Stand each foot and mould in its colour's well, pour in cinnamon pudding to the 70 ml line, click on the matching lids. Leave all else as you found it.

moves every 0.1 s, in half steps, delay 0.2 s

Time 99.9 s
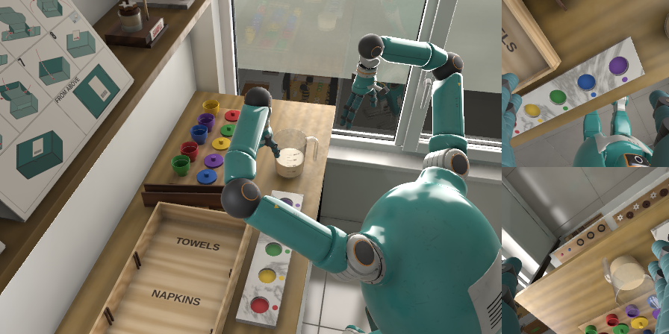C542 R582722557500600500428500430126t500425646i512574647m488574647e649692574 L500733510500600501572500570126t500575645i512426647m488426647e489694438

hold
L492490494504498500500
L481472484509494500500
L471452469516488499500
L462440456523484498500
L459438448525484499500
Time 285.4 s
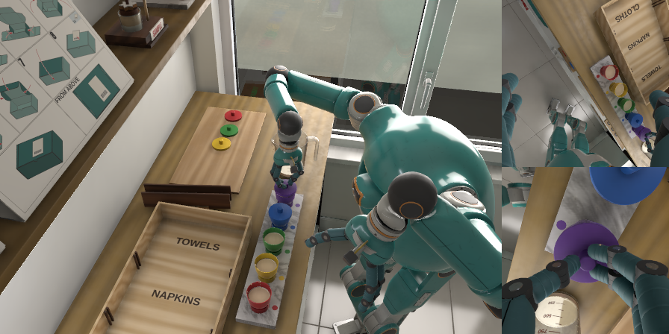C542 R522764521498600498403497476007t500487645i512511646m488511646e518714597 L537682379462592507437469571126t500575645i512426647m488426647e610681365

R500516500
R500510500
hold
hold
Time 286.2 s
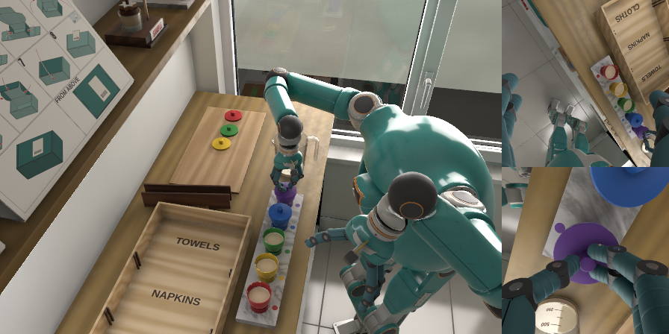C542 R522766521497600498403497476007t500487645i512511646m488511645e518716597 L537682379462592507437469571126t500575645i512426647m488426647e610681365

Rt500497500i500503500m500503500
R500506500t500496500i500504500m500504500
R500506500501500498500t500491500i500510500m500509500
R500510500t500488501i500511500
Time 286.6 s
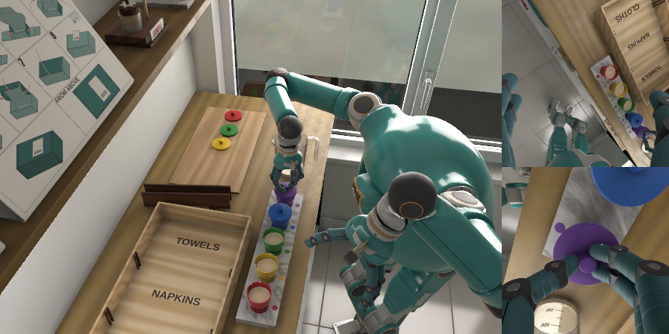C542 R522767521498600498403497476012t500485644i512513646m488514646e518716597 L537682379462592507437469571126t500575645i512426647m488426647e610681365

R500514500t500487502i500510501m500508501
R502520501t500487502i500509501m500507502
R501528503t500487503i500508502m500508503
R501530503t500487503i500508502
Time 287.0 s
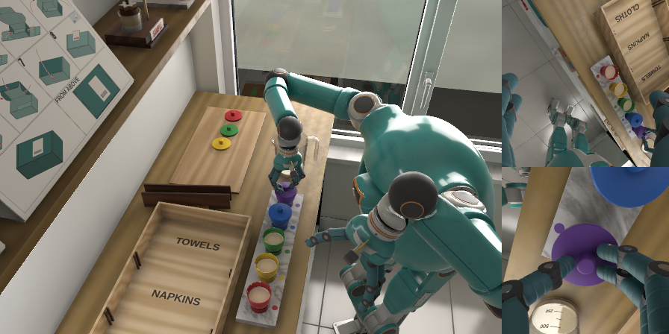C542 R522767521498600498403497476023t500480643i512520645m488519645e518716597 L537682379462592507437469571126t500575645i512426647m488426647e610681365

Rt500486504i500509502m500509503
Rt500493503i500504502m500505502
Rt500498502i500500501m500501501
R501522503t500500502i500498501m500499501
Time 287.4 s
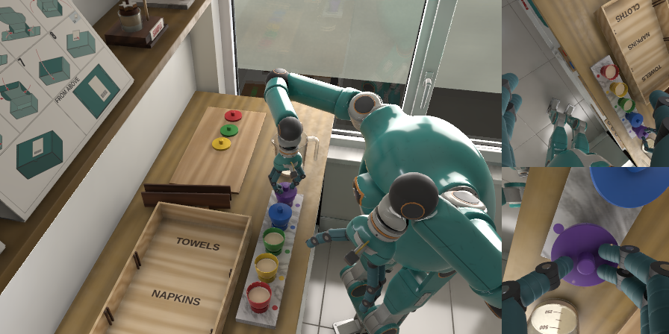C542 R522767521497600498403497476024t500480642i512521645m488519645e518716596 L537682379462592507437469571126t500575645i512426647m488426647e610681365

R502492501t500498502i500500501m500501501
R499458502500498500500t500495502i500503501m500504501
R495420504499490502500t500493502i500505501m500507501
R494404512500478500500i500505501
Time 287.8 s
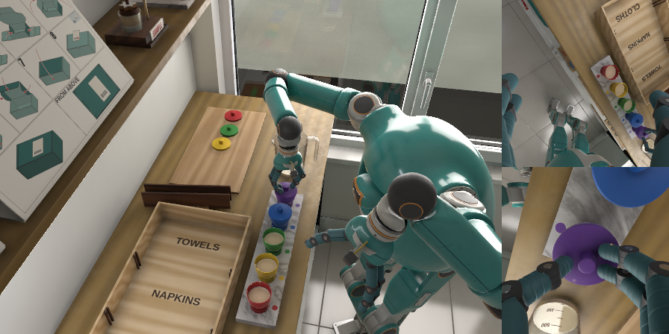C542 R522761521498600498403497474028t500477644i512522646m488521646e517715596 L536682379462592507437469571126t500575645i512426647m488426647e610682365

R484408532500470500500
R473422553502466501500
R462450575502464501500
R454478589503464499500
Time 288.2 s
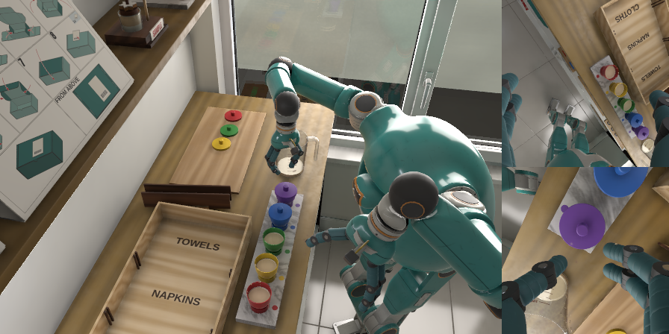C542 R517742530498600498412497452036t500473645i512526647m488526646e523704602 L537682379462592507437469571126t500575645i512426647m488426647e610681365

R452502597503464499500
R453518595503462499500
R452524594502462501500
R451524596502462501500
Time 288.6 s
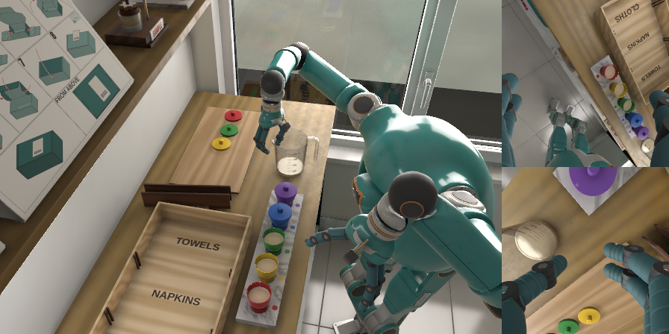C542 R508743548499600498426498433037t500473645i512526647m488526646e539700616 L537682379462592507437469571126t500575645i512426647m488426647e610681365

R453524595502462501500
R453526595502462501500
R453526595502464501500
R452526594502464501500
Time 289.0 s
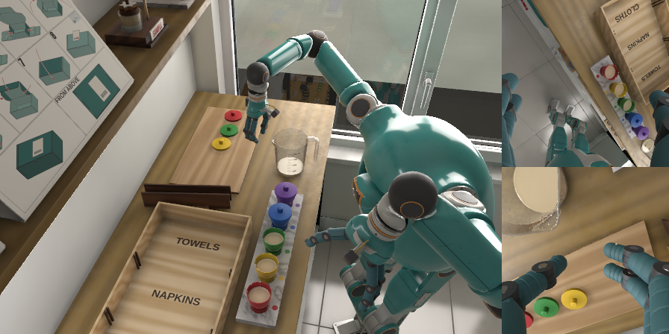C542 R497748569500600498447498415037t500473645i512526647m488526646e552692621 L537682379462592507437469571126t500575645i512426647m488426647e610681365

R452526594504462500500
R453526595504462500500
R454524593502462501500
R454524593502462501500
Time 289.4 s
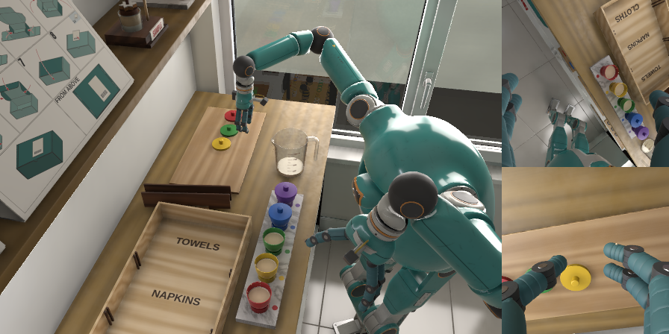C542 R485754593500600499476499403037t500473645i512526647m488526646e555691622 L537682379462592507437469571126t500575645i512426647m488426647e610681365

R454526593503464499500
R452530592503462499500
R456542585502462501500
R462552577502464501500e468534492
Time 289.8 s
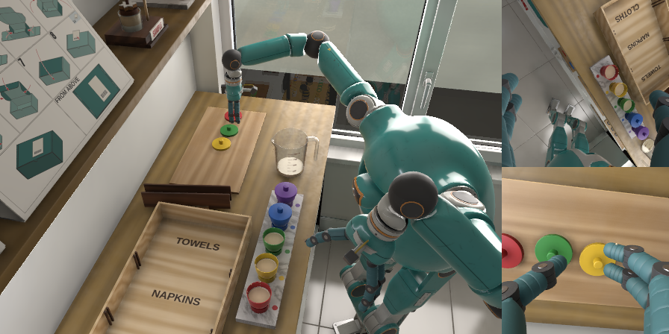C542 R475760613500600499504499400037t500473645i512526647m488526646e550697622 L537682379462592507437469571126t500575645i512426647m488426647e610681365

R475556552503470499500e472532493
R485552526502478501500e482524495
R495534509502488501500e496514500
R497508501e500502500
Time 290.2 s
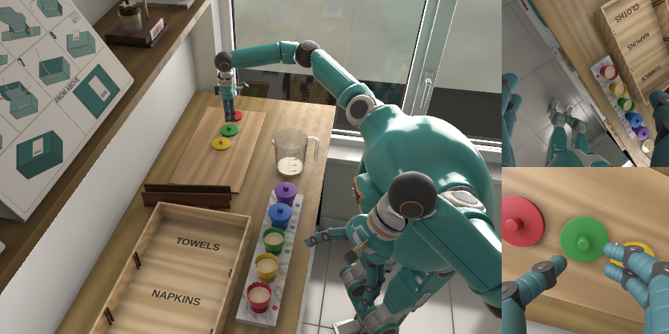C542 R470771623501600500523499403037t500473645i512526647m488526646e544705620 L537682379462592507437469571126t500575645i512426647m488426647e610682365

hold
hold
hold
hold
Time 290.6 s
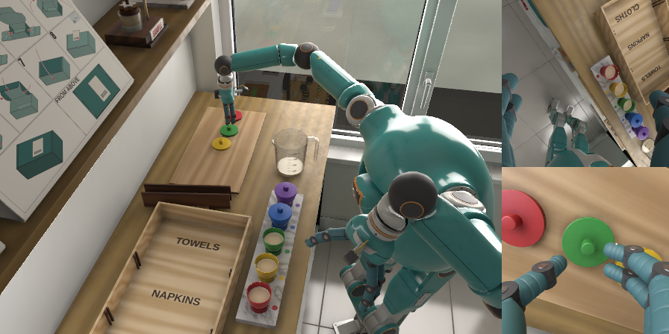C542 R470772623500600500524500403037t500473645i512526647m488526646e544705620 L537682379462592507437469571126t500575645i512426647m488426647e610682365

R499518497t500508500i500491500m500492500
R499536497t500512500i500488500m500489500
R501542498t500512500i500487500m500489500
R500536500t500503500i500498500m500499500
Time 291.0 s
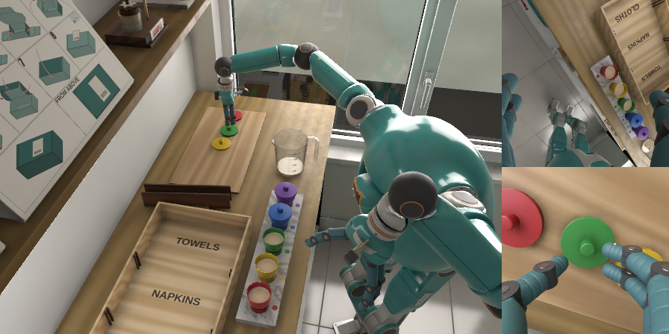C542 R470777623500600500524500403020t500481646i512518647m488519646e544706620 L537682379462592507437469571126t500575645i512426647m488426647e610682365

R500524500t500504498i500496498m500497499
R500516500t500503500i500496500m500497500
Rt500504500
Rt500498501i500500501m500496501
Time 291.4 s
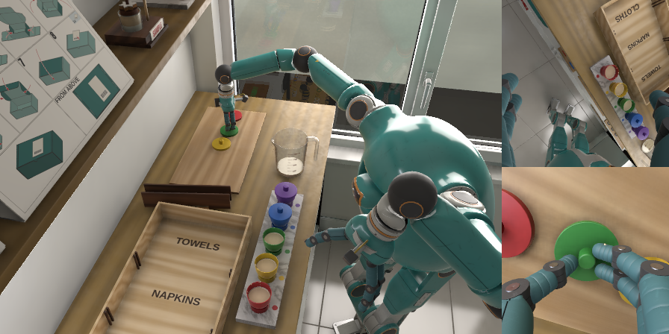C542 R470782623500600500524500403012t500485645i512514646m488516646e543708620 L537682379462592507437469571126t500575645i512426647m488426647e610682365

Rt500501500i500499499m500499500
Rt500505498i500496498m500497499
Rt500509497i500494498m500497498
Rt500506497i500496498
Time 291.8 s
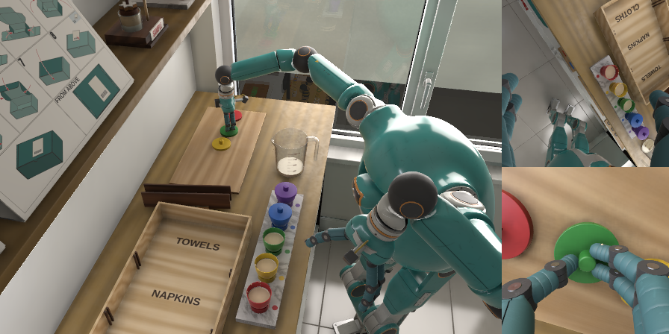C542 R470782623500600500524500403010t500486645i512512646m488514647e543708620 L537682379462592507437469571126t500575645i512426647m488426647e610682365

Rt500506497i500495498m500496498
R500498500
R500486500t500506498m500495499
R500472496t500507498
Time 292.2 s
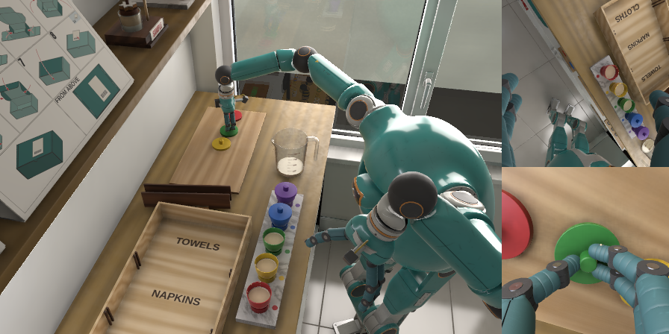C542 R470782623500600500524500403008t500487644i512511646m488514646e543708620 L537682379462592507437469571126t500575645i512426647m488426647e610682365

R506458471i500494498m500494498
R512450446
R519458420t500507497
R523474402t500508497
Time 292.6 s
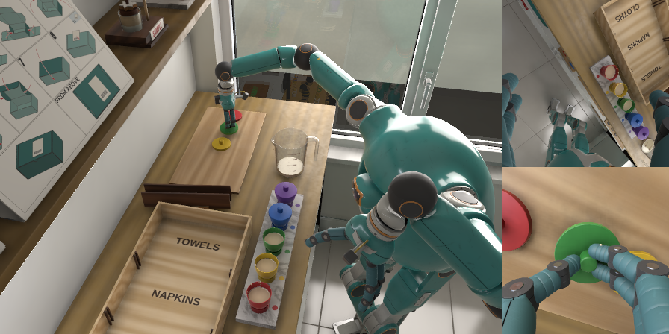C542 R471772615500600501524501403008t500488645i512511646m488513646e545704621 L537682379462592507437469571126t500575645i512426647m488426647e610682365

R524484396
R524486396t500509496i500493498m500493497
R524486396
R524488396
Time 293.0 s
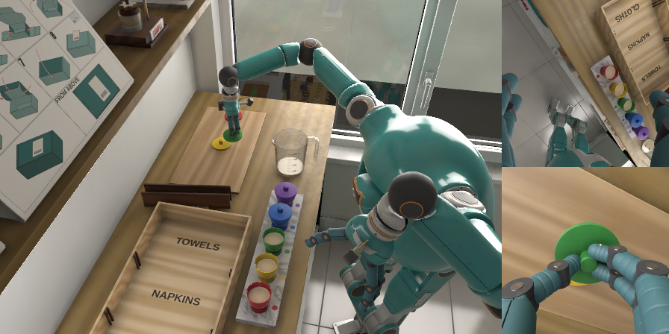C542 R476769595500600501524501403007t500488645i512511646m488513646e546701621 L537682379462592507437469571126t500575645i512426647m488426647e610682365

R523488395
R524488393498500499500
R525488394e462518478
R524488396
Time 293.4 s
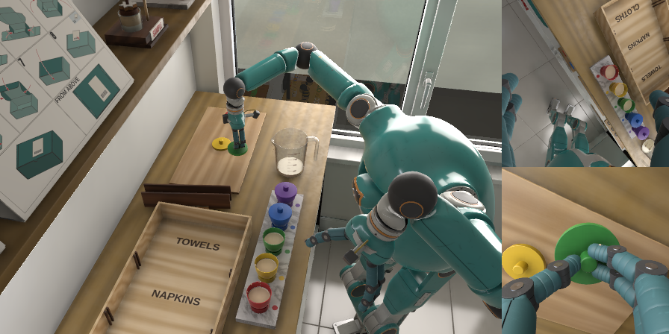C542 R482766571500600501524501403007t500488645i512511646m488513646e540705618 L537682379462592507437469571126t500575645i512426647m488426647e610682365

R524486396
R525488394498500499500
R524488396
R525488394
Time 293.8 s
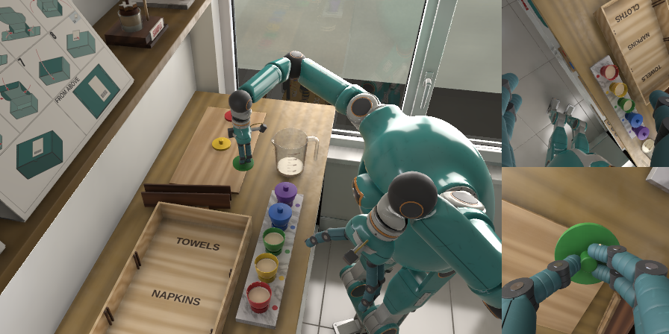C542 R488763548500600501525501403007t500488645i512511646m488513646e529711610 L537682379462592507437469571126t500575645i512426647m488426647e610682365

R524488396e444516433
R525488394498500499500
R524486396
R525488394
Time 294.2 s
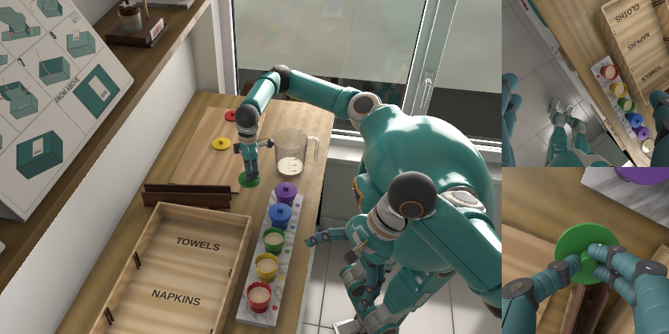C542 R494760522500600500525500403007t500488645i512511646m488513646e517715595 L537682379462592507437469571126t500575645i512426647m488426647e610681365

R525486394e459492409
R524488396e465478410
R524486396497500501500e472482407
R524488396e479492401
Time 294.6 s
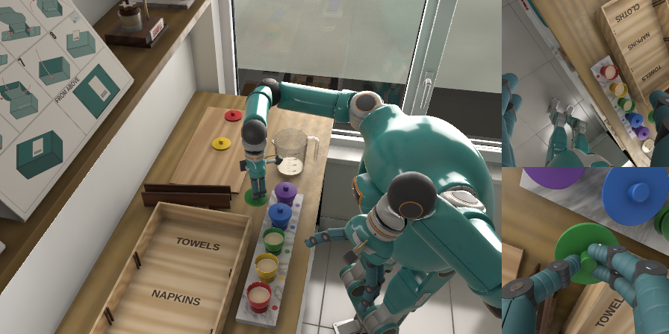C542 R499757502500600501525501403007t500488645i512511646m488513646e507714574 L537682379462592507437469571126t500575645i512426647m488426647e610681365

R524490397
R525500403
R521514425
R511520452
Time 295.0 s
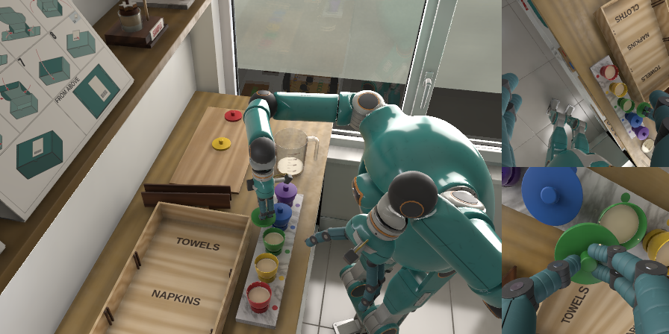C542 R505756479500600500525500403007t500488645i512511646m488513646e504713552 L537682379462592507437469571126t500575645i512426647m488426647e610681365

R505514478
R501506494
hold
hold
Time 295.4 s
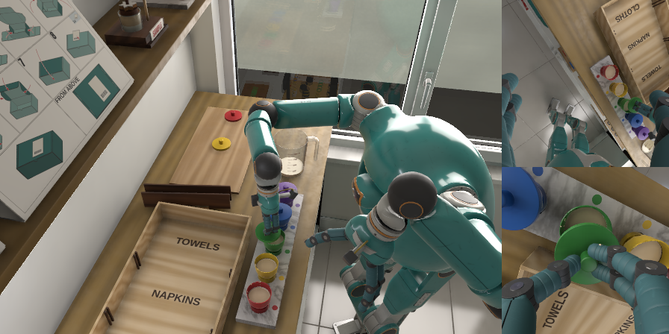C542 R506759472500600500525500403007t500488645i512511646m488513646e504715546 L537682379462592507437469571126t500575645i512426647m488426647e610681365

R513508505499500497500
R524518510498500495500m500492497
R520522508497500496500
R513520505
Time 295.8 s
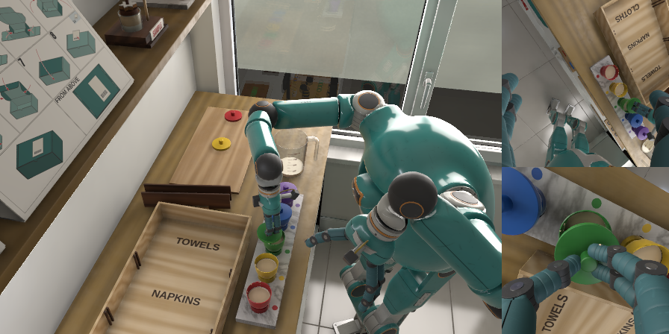C542 R509761473502600499525499403007t500488645i512511646m488513646e504716548 L537682379462592507437469571126t500575645i512426647m488426647e610681365

R506520501
R502518501
R500518500
R500518500
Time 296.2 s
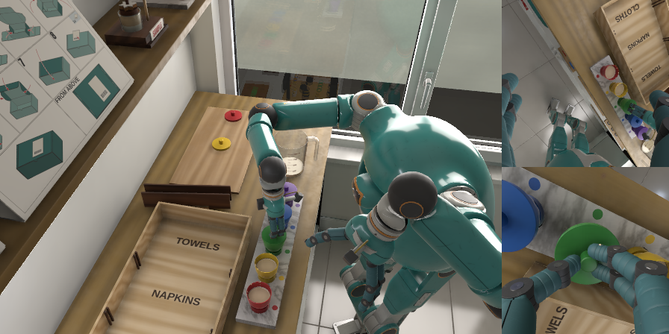C542 R511765474502600498525498403007t500488645i512511646m488513646e504719549 L537682379462592507437469571126t500575645i512426647m488426647e610681365

hold
hold
hold
hold
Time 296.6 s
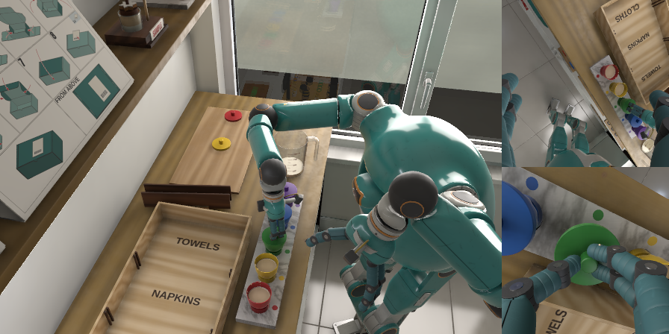C542 R511766474502600498525498403006t500488644i512510646m488513646e504720549 L537682379462592507437469571126t500575645i512426647m488426647e610681365

Rt500506498i500496499m500494498
R499508502t500502499i500499499m500498499
Rt500499500i500501500m500501500
Rt500498500i500502500m500502500
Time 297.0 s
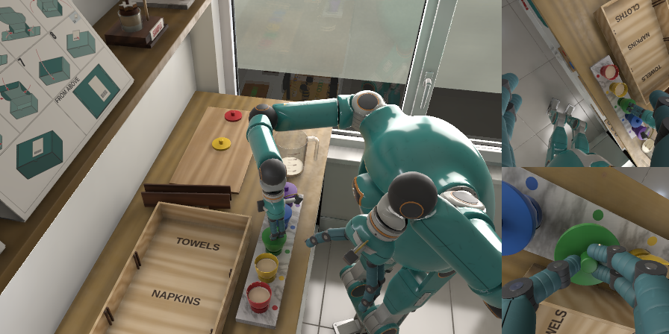C542 R511766474502600498525498403007t500488644i512510646m488513646e504720549 L537682379462592507437469571126t500575645i512426647m488426647e610682365

R500506500t500497500i500504500m500503500
R500506500503500499500t500495500i500505500m500504500
R500510500t500488502i500513501m500510501
R500514500t500486502i500515501m500512501
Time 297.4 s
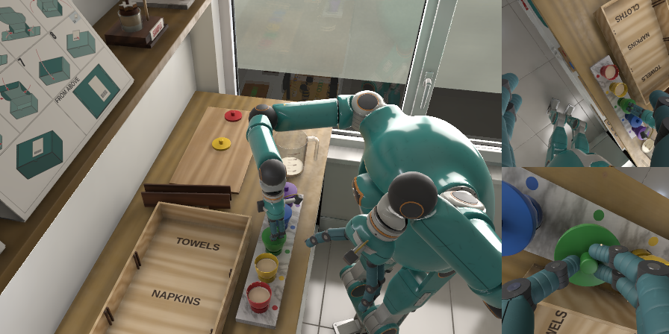C542 R511767474502600499525498403011t500487643i512513645m488516645e504720549 L537682379462592507437469571126t500575645i512426647m488426647e610682365

R500522500t500485503i500515502m500514502
R499530502t500485503i500513502m500513502
R499530502t500484503i500512502m500512502
R499528502501500498500t500483504i500512503m500513503
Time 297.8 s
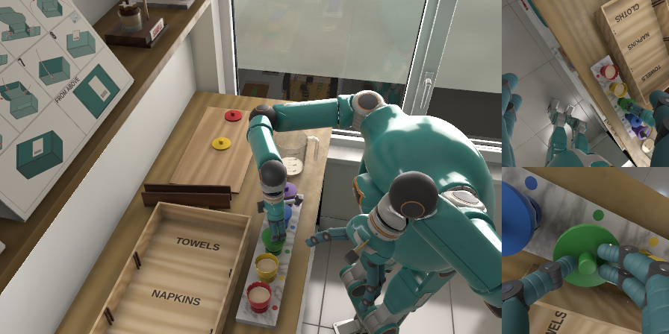C542 R511767474502600498525498403022t500482642i512521645m488522644e504720548 L537682379462592507437469571126t500575645i512426647m488426647e610681365

Rt500487504i500508503m500507503
Rt500496503i500502502m500502502
Rt500502502i500497501m500497501
Rt500505500i500494500m500494500
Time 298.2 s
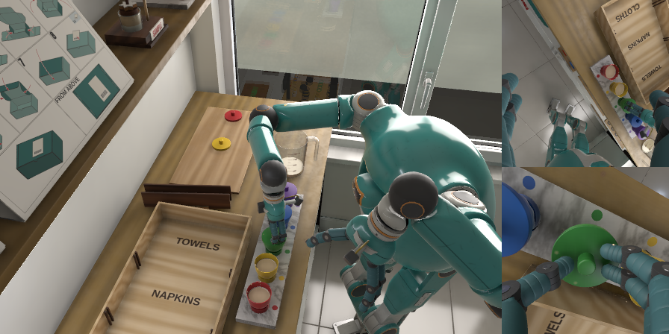C542 R511767473502600498525497403025t500481642i512522645m488523645e504721549 L537682379462592507437469571126t500575645i512426647m488426647e610682365

R500530504t500505500
hold
hold
Rt500502500i500497500m500497500
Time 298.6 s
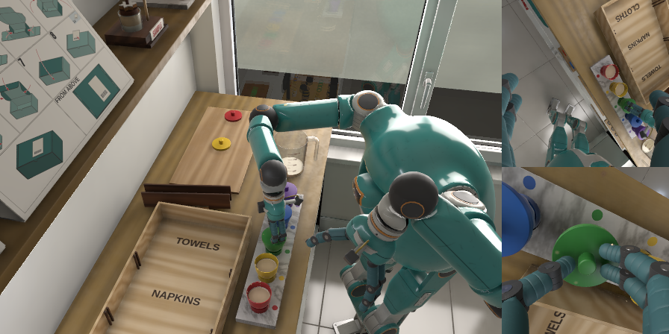C542 R511767474502600498525498403022t500482642i512520645m488521645e504720549 L537682379462592507437469571126t500575645i512426647m488426647e610682365

Rt500499502i500499501m500499501
Rt500497502i500501501m500501501
Rt500496502i500502501m500502501
Ri500503502m500503502
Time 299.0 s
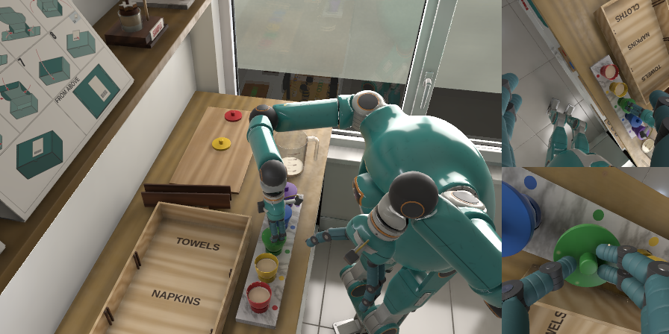C542 R511767474501600498525498403019t500482642i512518645m488519644e504720549 L537682379462592507437469571126t500575645i512426647m488426647e610682365

R499518502t500495503
R500486500501500498500t500493503i500505502m500505502
R496458507500500500500t500491503i500508502m500507502
R485446537t500492502i500507501m500507501
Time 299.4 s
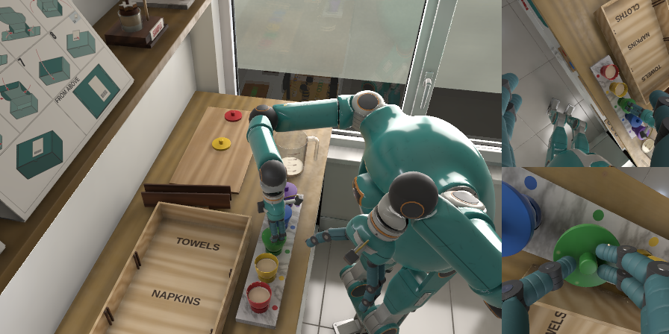C542 R511766474502600499525498403024t500479644i512520646m488521646e504720548 L537682379462592507437469571126t500575645i512426647m488426647e610682365

R475464570i500505500e502474571
R466490593t500497500i500503500
R461506602m500501500
R463512602
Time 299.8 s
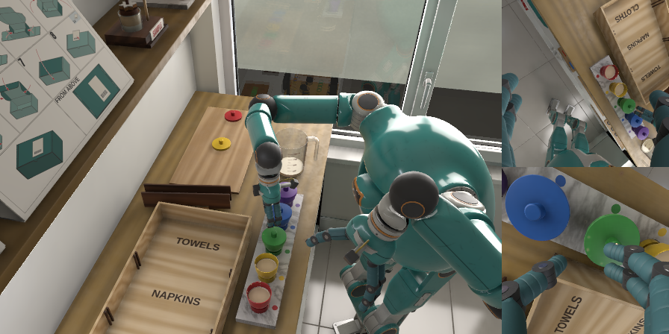C542 R504759490502600498525498403039t500472646i512527647m488528647e504715562 L537682379462592507437469571126t500575645i512426647m488426647e610682365

R463514602502500501500
R461514602
R461514602
R463514602
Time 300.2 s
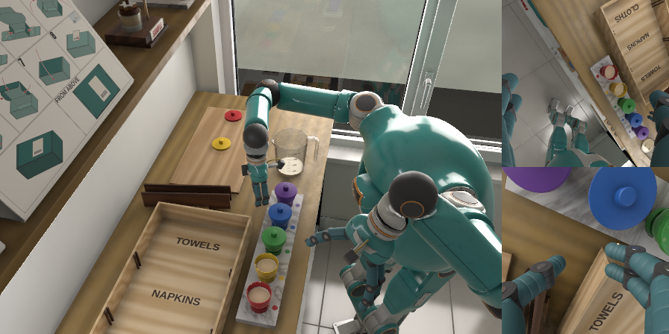C542 R497761510501600498525498403039t500471645i512527647m488528647e510715584 L537681379462592507437469571126t500575645i512426647m488426647e610682365

R463514602502500501500e547484576
R463514602e548482568
R462514604e549484561
R462514604503500499500e546482551
